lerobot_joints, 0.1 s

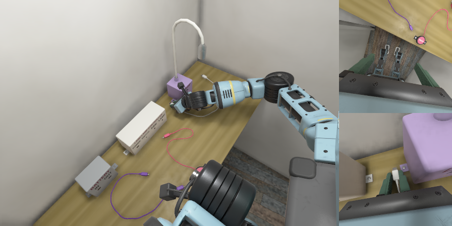R joints 85 63 -73 93 -145 50 62, 639 -451 838, 69 -18 -70, -25 -97 0, 19. L joints 144 13 -83 112 119 -92 101, 323 -9 1103, 0 0 -100, 0 -100 0, 110. Torso joints 402. Base. Camera 344 60 1582, 32 -49 -81, -89 -44 -8
{"right_j1.pos": 85.2, "right_j2.pos": 63.1, "right_j3.pos": -72.8, "right_j4.pos": 93.3, "right_j5.pos": -144.9, "right_j6.pos": 50.5, "right_j7.pos": 62.2, "right_grip.pos": 17, "left_j1.pos": 144.2, "left_j2.pos": 12.9, "left_j3.pos": -82.9, "left_j4.pos": 112.0, "left_j5.pos": 119.4, "left_j6.pos": -91.6, "left_j7.pos": 101.3, "left_grip.pos": 100, "t1.pos": 401.6, "forward.pos": 0.0, "left.pos": 0.0, "turn_left.pos": 0.0}

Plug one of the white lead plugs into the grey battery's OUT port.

{"right_j1.pos": 85.2, "right_j2.pos": 63.1, "right_j3.pos": -72.8, "right_j4.pos": 93.3, "right_j5.pos": -144.9, "right_j6.pos": 50.5, "right_j7.pos": 62.2, "right_grip.pos": 0, "left_j1.pos": 144.2, "left_j2.pos": 12.9, "left_j3.pos": -82.9, "left_j4.pos": 112.0, "left_j5.pos": 119.4, "left_j6.pos": -91.6, "left_j7.pos": 101.3, "left_grip.pos": 100, "t1.pos": 401.6, "forward.pos": 0.0, "left.pos": 0.0, "turn_left.pos": 0.0}
